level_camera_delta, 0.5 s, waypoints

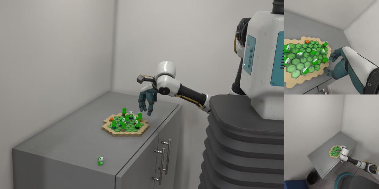R 58 539 1458, 0 100 0, -46 0 89, 34, tips 15 22 125, 24 72 125, 7 71 125, -10 41 66, -21 39 60. Base. Camera 607, 2 31 95, 100 -7 0

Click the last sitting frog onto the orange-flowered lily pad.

R504498499500500500501t500500500i500500500m500500500r500500500l500499500 B451497597
